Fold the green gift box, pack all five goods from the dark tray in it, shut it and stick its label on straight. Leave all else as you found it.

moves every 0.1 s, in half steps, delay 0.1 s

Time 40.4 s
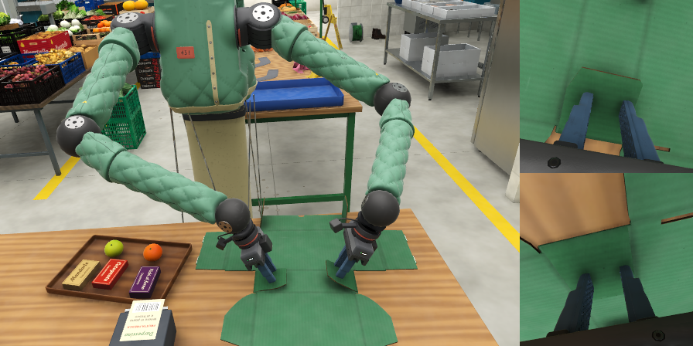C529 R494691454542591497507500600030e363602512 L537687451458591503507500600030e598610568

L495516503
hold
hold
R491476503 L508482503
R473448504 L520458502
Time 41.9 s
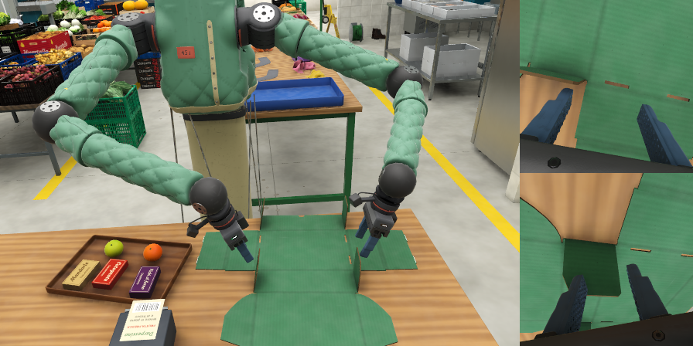C529 R477672456531594517458498591044e352590509 L554679467466594502507500600073e613599584

R506472500511428497500 L437502545501500490500e493504489
R514476496515430494500 L430504534501500490512
R520482496516432490500 L424504526499502489500
R521492499519434487500 L425504524499502489509
R519502500520436483500 L425504524499500489500
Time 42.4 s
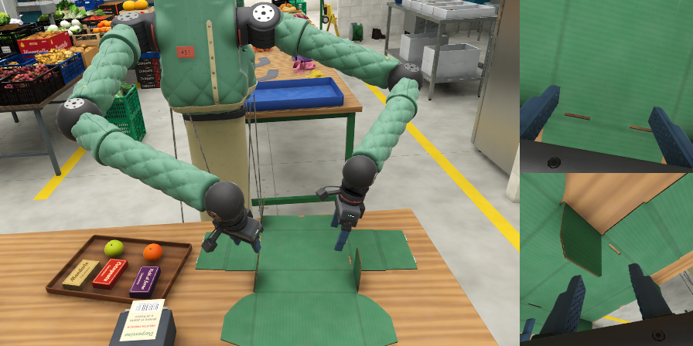C529 R479665456516590540414492551048e371589507 L540680478475597502507500600097e613599585

R512514502521444482500 L427510522499500489504
R506528502513466487500 L432520520499500489500
R504538501504486495500 L439528518499500489500
R497540501 L458534513499500489500
R497538503499500502490 L472540510499500489500
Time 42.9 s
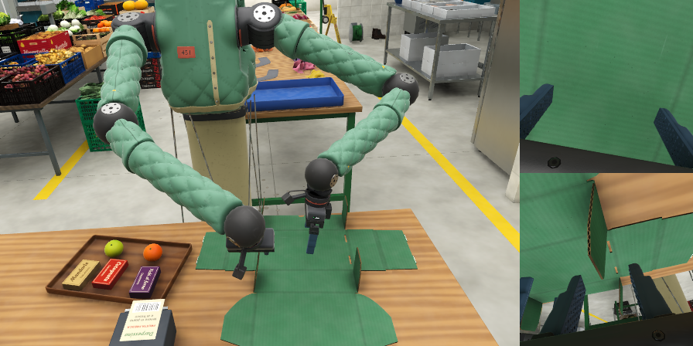C529 R483671455504581559400500507048e392594510 L520685483486599501507500600110e607605578

R491532503 L490540505499500489500
R488528504498502499460 L495536503499500489500e478516476
R488516504498500499460 L501530503498500487500e480514477
R492504504500500500479 L501530503498500487500
R499498502500500500500 L503530503
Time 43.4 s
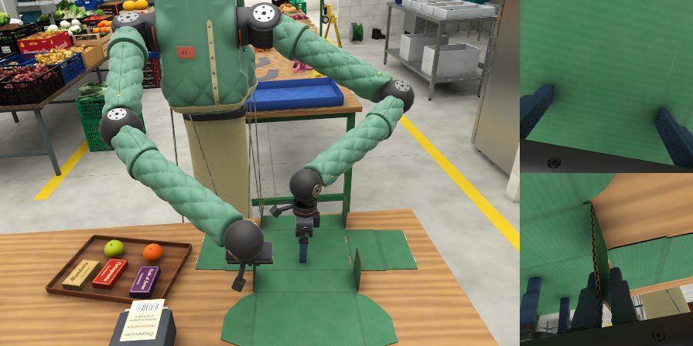C529 R481679455504581559400500507003e393599511 L517694484497600500507500600110e603609574

L503530503501500498500
hold
hold
R498492514500500500504
R496484526
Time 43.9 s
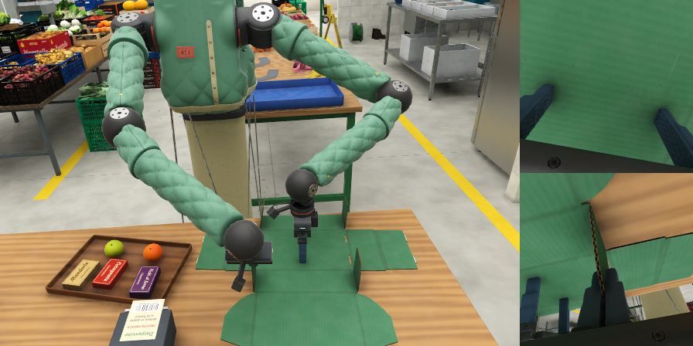C529 R481679455504581559400500507002e395599511 L517694484500600500507500600110e602610573

R496480543
R499482554504500499504
R501488561
R501496561499502502500
R501506559478500503500
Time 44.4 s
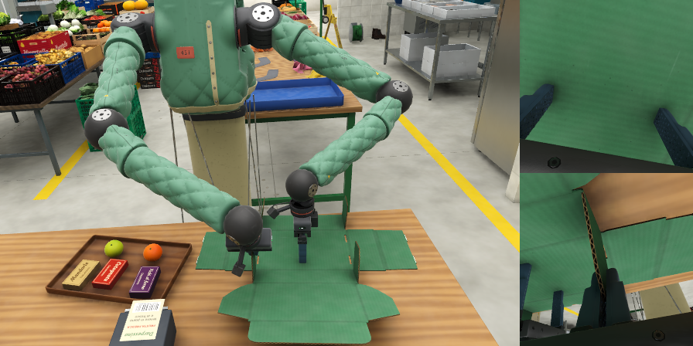C529 R482676464505583556400501507003e383598510 L517694484500600500508500600110e602610573

R501514555456500505500e444474492
R501522549446502505500
R501526542441502506500
R499530535442500504500
R499532529446500503500
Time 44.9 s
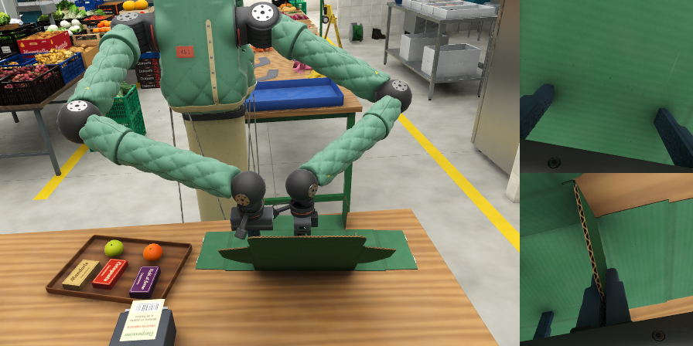C529 R482680476501599516400500507003e368590508 L517694484500600500508500600110e602610573

R498534525454500504500
R499534523465500503500
R497524516480500502500
hold
hold
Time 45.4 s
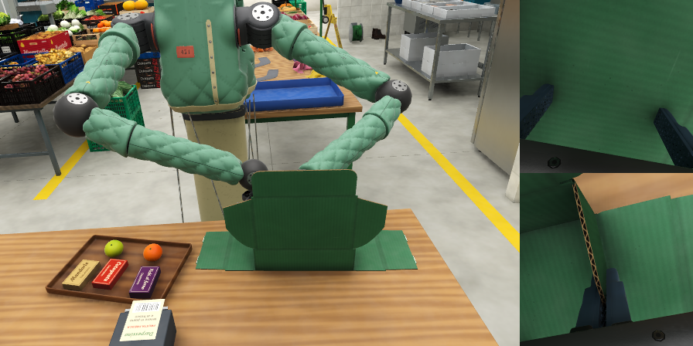C529 R483687481498597477400500507003e368586507 L517694484500600500508500600110e602610572

R497504503
R497504503503500499490 L501524503500500500487
L501496503
L503462503498494499474
L506428502489470503500
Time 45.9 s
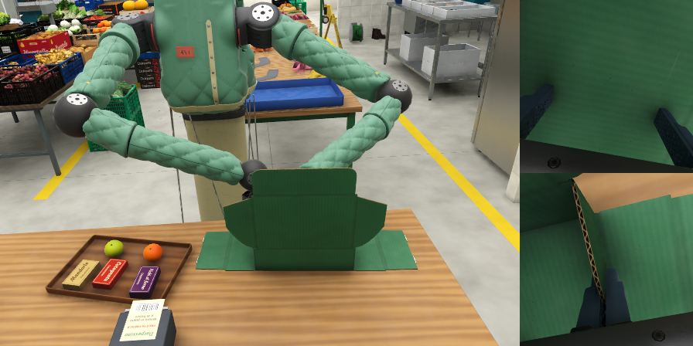C529 R483688481498597476400500507002e368586507 L517694484500600500508500600109e602610573

L506414506477446505485
L518416516472432508500
L528426524473430512487
L541440530474432515500
L549452535475434519487
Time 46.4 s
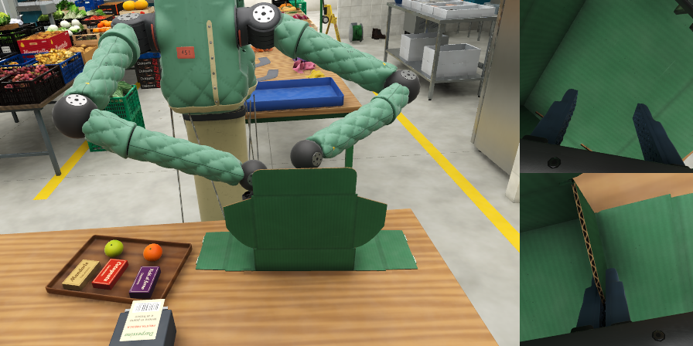C529 R483688481498597476400500507002e367586507 L520676486499599484467515593061e612603585

L554466541475436523500
L559474545474434527494e545450588
L559478545475436530500
L557478544475438532500
L558486547475440536500
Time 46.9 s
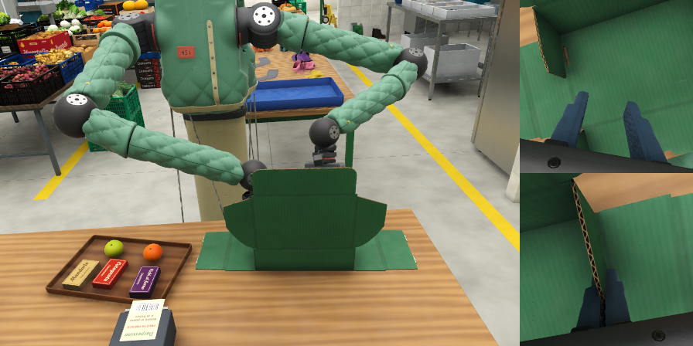C529 R483688481498597476400500507002e367586507 L537665497496590457413518546040e625590609

L556496546477446537500
L553516543486464525500
L539536534
L523548520
L508550509500500500489
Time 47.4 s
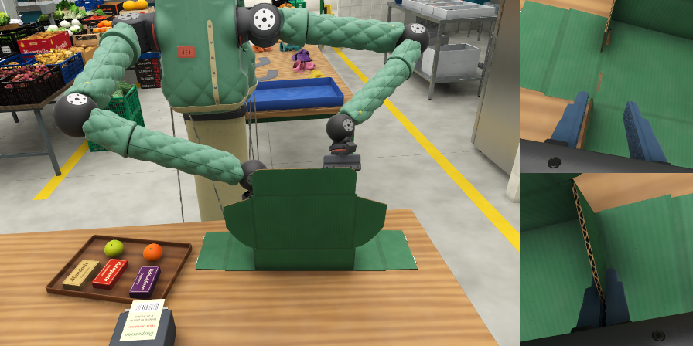C529 R483688481498597476400500507002e367586507 L551667508495581442400500508040e631574627

L499544504
L499532502500500500460
R497502503 L499516504
hold
hold
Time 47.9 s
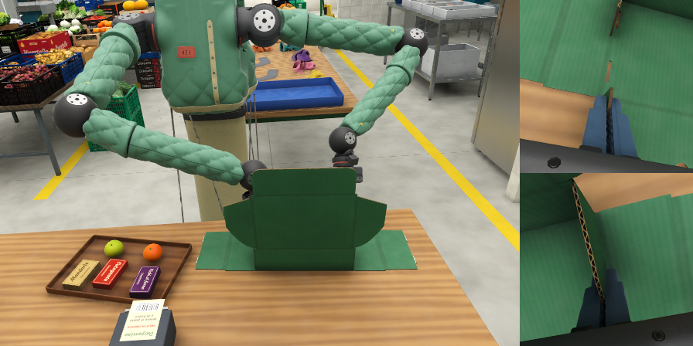C529 R483688481498597476400500507002e367586507 L552678509495581442400500508003e630578627

hold
hold
L496496488513500498504
L496492473528500497500
L496494461539498498500
L493498458547498499500
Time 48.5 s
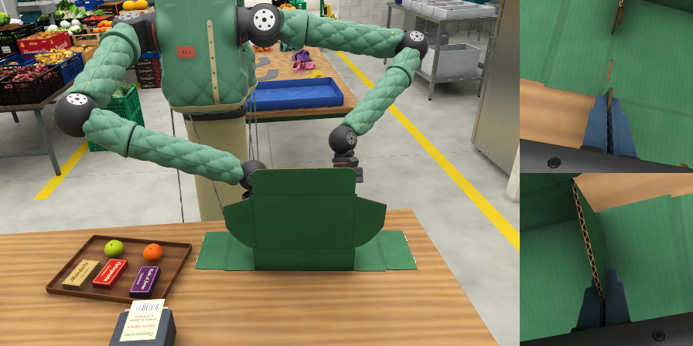C529 R483688481498597476400500507002e367586507 L553677507497587450400501508002e629581623

L490504459553498499500
L490512461555498499504e458568398
L491520463553498499500e451562393
L491526463553498499500
L491532470547498499500
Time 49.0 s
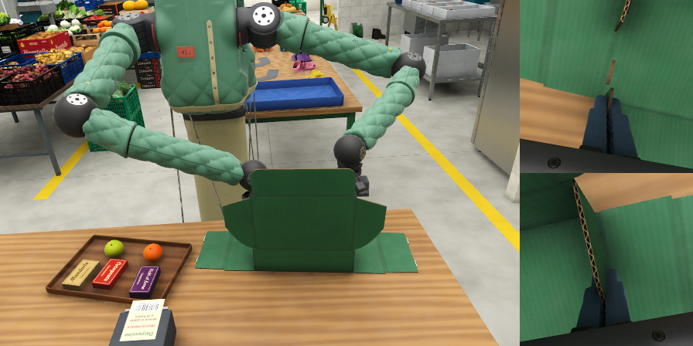C529 R483688481498597476400500508002e367586507 L552678496500600496400501508003e620596601

L491534476532498498500
L492528487497498501500
L493522496459498503500
L495520503439498507500
L496526505437496506500
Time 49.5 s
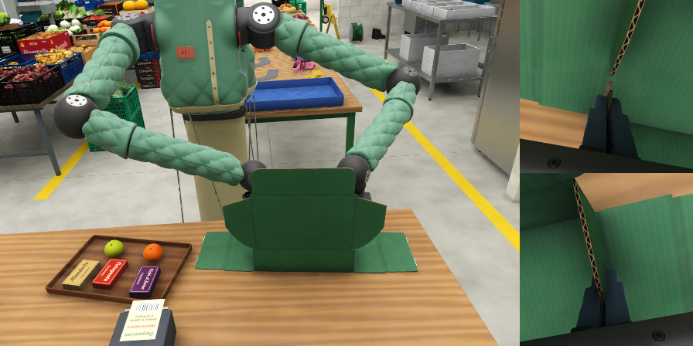C529 R483688481498597476400500508002e368586507 L552684489502599513400500509003e615602592

L496532505439496505500
L495534503444498505500
L494528504463500503500
hold
hold
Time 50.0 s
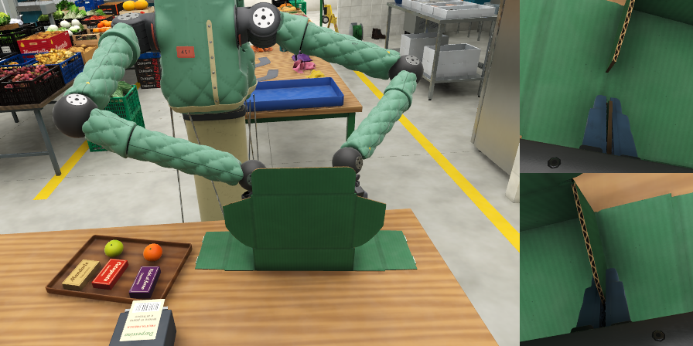C529 R483688481498597477400500507002e367586507 L551687489497592461400500508003e622598608

hold
R497498501 L498520506497500501537
R497496503 L497520503
L495522490
R497496503 L492522472
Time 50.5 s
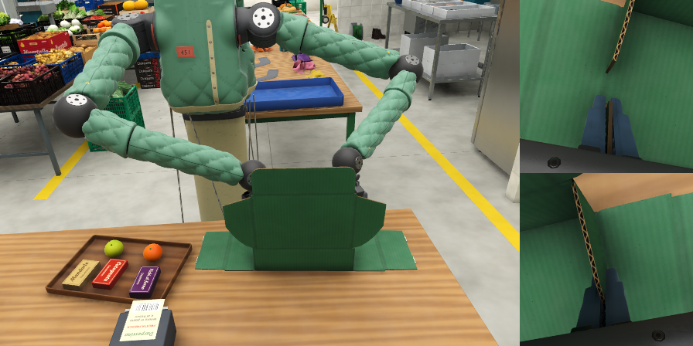C529 R483688481498597477400500507002e367586507 L551687489497592461400500508005e622598609

L492524461
R497496501500500500500 L494528460
L494528462
L494526466
L496520482496500501500
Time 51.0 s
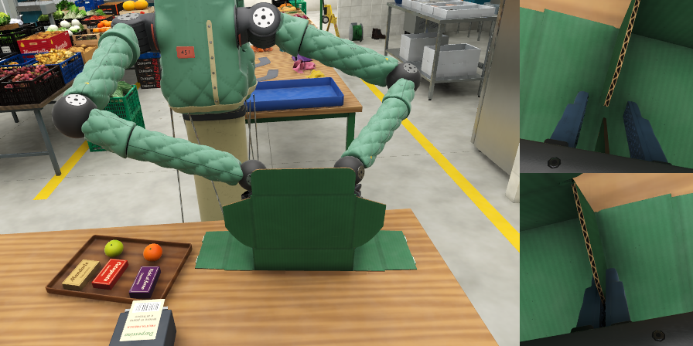C529 R482688481498598478400500507002e367586507 L550691479497593463400500508040e618604602

L497512497498500499460
Le493506489
hold
hold
hold
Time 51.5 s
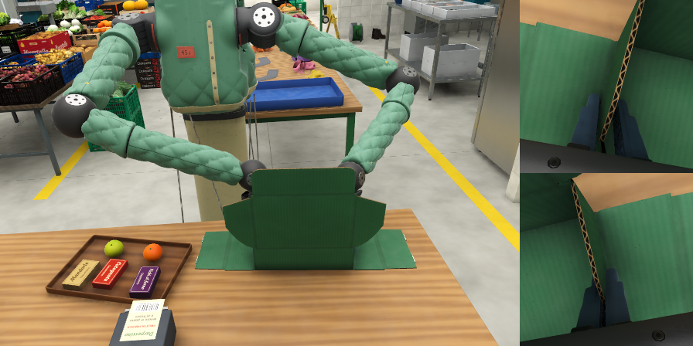C529 R482688482498598478400500507002e367586507 L550693476497593463400500508016e617605599

hold
R498498499498502499530
hold
R498496499
R497496501498500499500
hold
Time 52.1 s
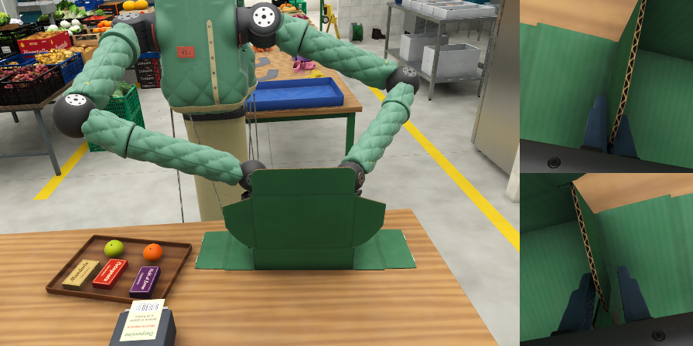C529 R482688481498598478400500507032e367586507 L550693476497593463400500508003e617605600

hold
R499496502
R499484502
R499466502
R497436501
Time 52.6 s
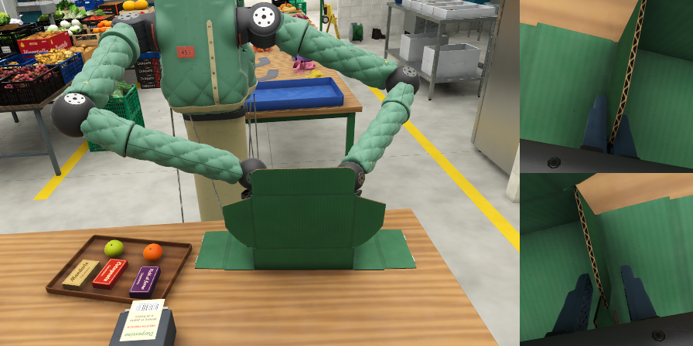C529 R482686481498597477400500507032e366585507 L550693476497593463400500508003e617605600

R492414504
R475410506
R453424510501500498500
R429456512505500491500
R412484517512500483491
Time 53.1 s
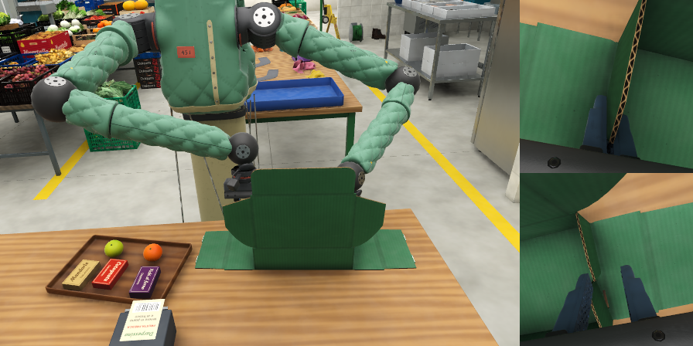C529 R476666483500597478400502507032e358574505 L550693476497593463400500508003e617605599

R405504519514500477500
R403506519514498475478
R406506522514498477500
R406506522514498477490
R409508521512496477500
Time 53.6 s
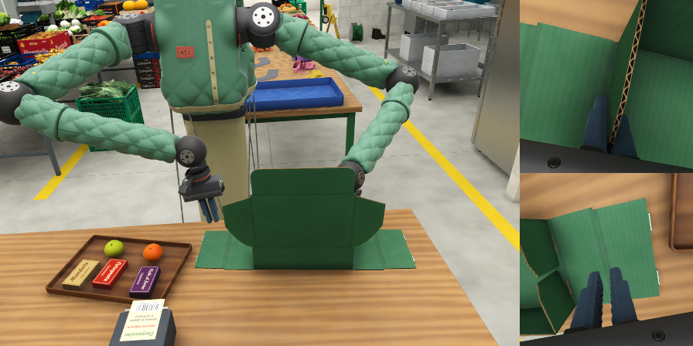C529 R451667487520597490402521507000e324577515 L550693477497593463400500508003e617605600

R412506517511496478500
R448500512509498486500
R481500506
hold
hold
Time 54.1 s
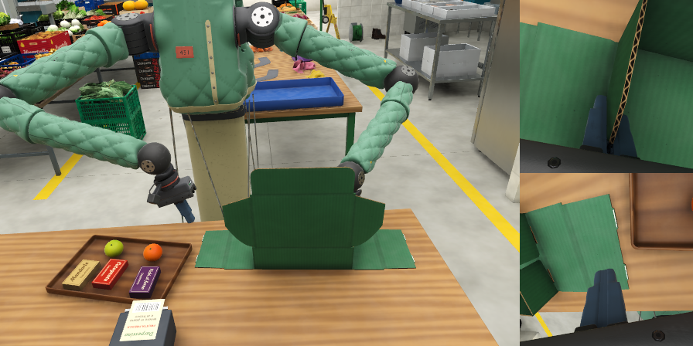C529 R436668491533594498406533508000e302581527 L550693477497593463400500508003e617605600

R498498499
hold
R491504503498500499500 L496504501498500506500
R482514511499500497500 L497500501499500515500
R479522512500500494500e487516513 L497500503499500521500
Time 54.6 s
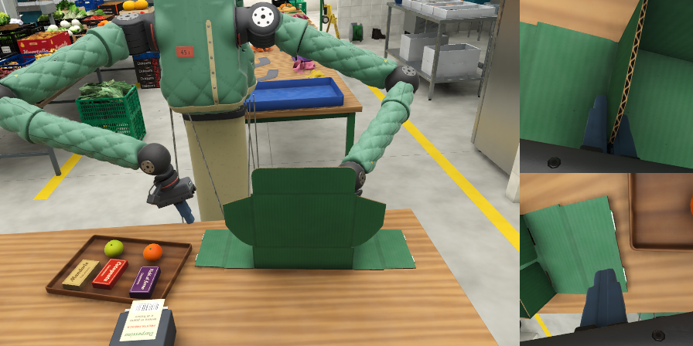C529 R436669491533594497406533507000e302581528 L550693477495593463400498508003e617605600

R482526509499500491500e487516513 L499500502500500525500
R492538504499500491500e492530512 L499500502500500519500
R501558503499500489500e503548511 L499500502499500510500
R525554500498500487500e519548500
R556528497498500487500 L497502501
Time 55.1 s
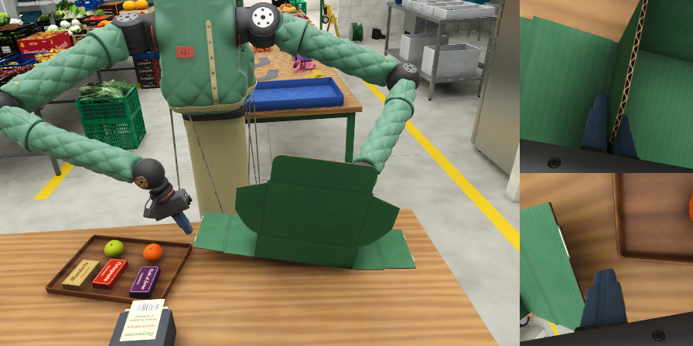C529 R434681492541591497409541507000e298588532 L550692477482591464402483508003e618603603

R573496497499500489510 L497502501499500497500
R565470494499500489508 L497502503499500491500
R562454497499500485518 L491504503498502487500
R566448498497500484500 L482506505498504487500
R564450498498500487526 L486510504499502489500
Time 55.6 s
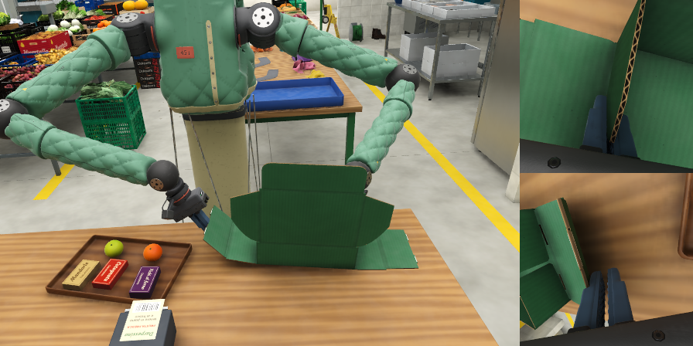C529 R449677490550586496414550507006e306593528 L551692477491592463401493507003e618604602

R568454497498500487500e541504478 L489512503498502493500
R577468496498500487517e552512475 L491514503499504497500
R580484495500500487500e561518474
R584500494501500492510e569528475
R578514494e573530476
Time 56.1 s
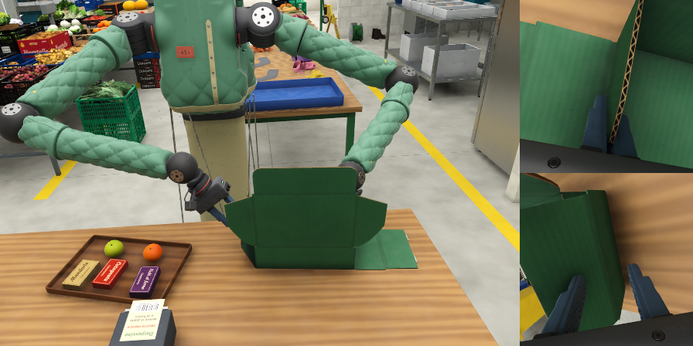C529 R471668489561579495421561506055e317595523 L551693477498593462400500507003e617605600

R573530497500500506513e585522471
R564542496500500519500e602506464
R554540497501500528510
R535534501501500528500
R515536501498502527500
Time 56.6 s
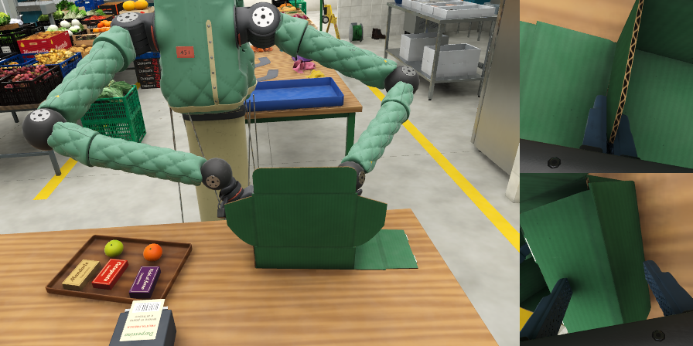C529 R488677487550587496414550507079e339598515 L551693477498593462400500507003e617605600

R503542497491506528500
R496548494487506532489
R489546494486506531500
R480538496484506530473
R473524498482506528500
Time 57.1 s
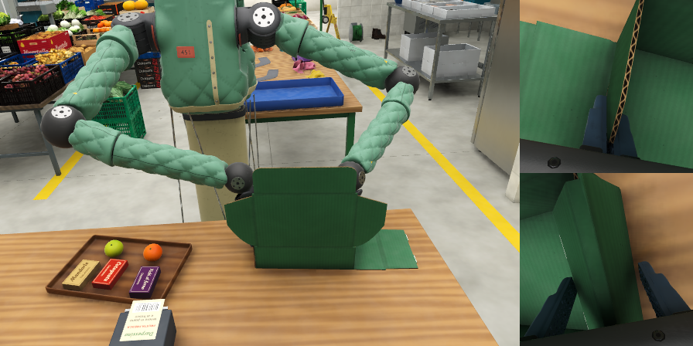C529 R489689486526596486404527507058e355595510 L551693477497593462400500507003e617605600

R473508498483504526483
R473496498486502525500
R477490499487502525482
R485488499491502522500
R491490501494500517483
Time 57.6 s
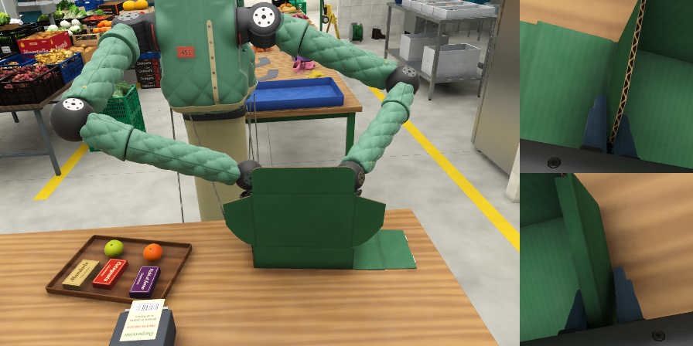C529 R483690485503596472400505508017e364589508 L550693477497593463400500508003e617606600

R495494503
R497494501
hold
R497496501
hold
hold
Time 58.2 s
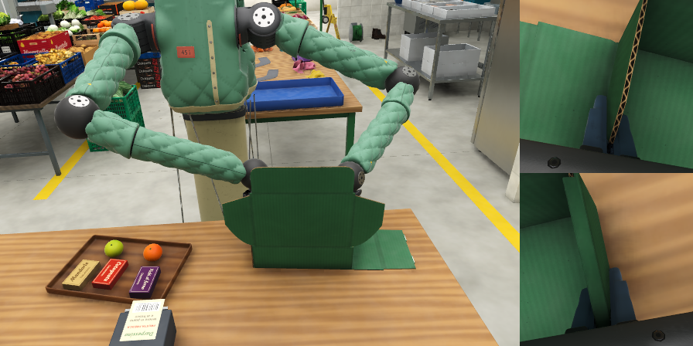C529 R482690485497596471400499509009e368587507 L550693477497593462400500509003e617605600

R497506501498498499508
R497516501
R497526503498498499508
R499534504
R499538504
R497542501
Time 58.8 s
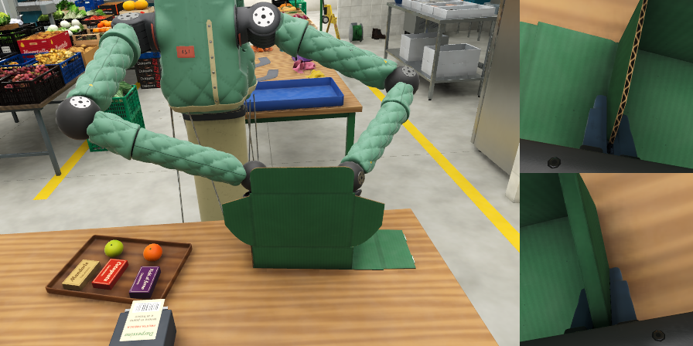C529 R482692485497596471400499509009e369588507 L550693477497593462400500509003e616606599

R497542501
hold
hold
hold
R496544499
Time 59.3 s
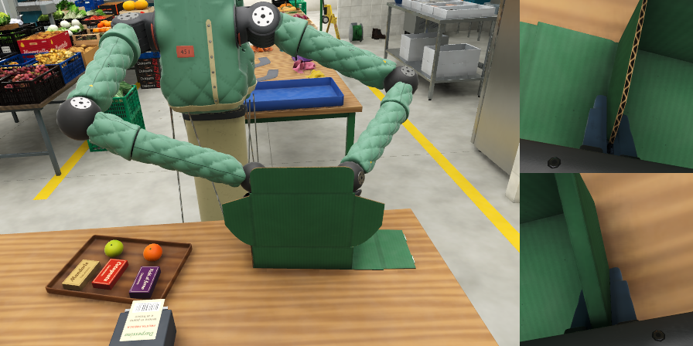C529 R482692485497596473400500509009e369589507 L550693477497593462400500509003e616606599

R496548499494498500500
R497550497
R500500500500500500500 L500500500500500500500
hold
hold
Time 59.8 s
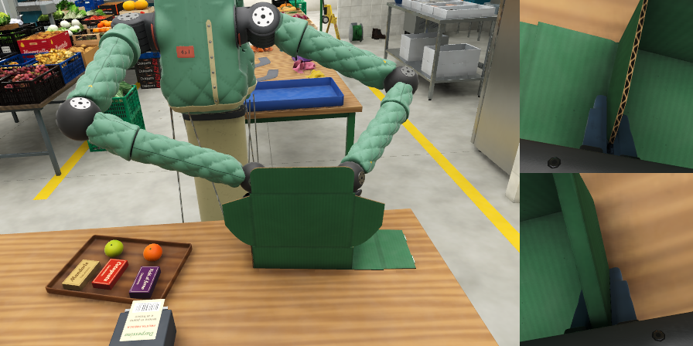C529 R483692485497597475400500509009e368589507 L550693476497593463400500509003e616606599

hold
hold
R496514505494500500500
R496524505
R494536504491498501500
R494546504489498501500
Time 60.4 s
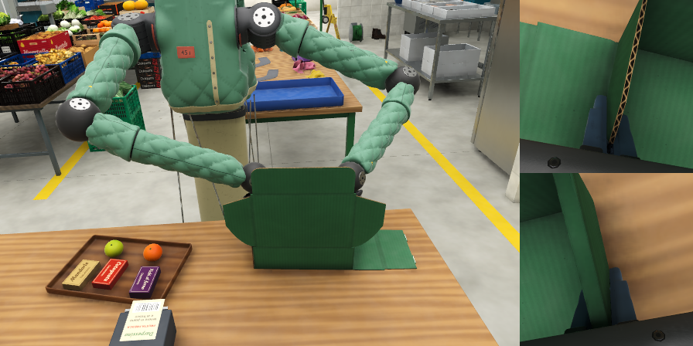C529 R483692485498597475400500509009e368589507 L550693476497593463400500509003e617605600

R494556504
R494562504487498502508
R498500499500500500500 L498500499500500500500
hold
hold
